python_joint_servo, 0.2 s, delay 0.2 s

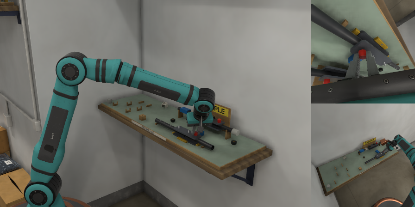R joints 59 14 95 31 78 -107, 515 -549 77, 40 32 -86, -62 78 0, 16. Camera -777 -1100 710, 81 48 -33, 51 -86 0
arm.servo_j([1.037, 0.237, 1.663, 0.540, 1.357, -1.859])
arm.gripper.move(0.016)

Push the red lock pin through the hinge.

arm.servo_j([1.037, 0.239, 1.670, 0.541, 1.347, -1.863])
arm.gripper.move(0.000)
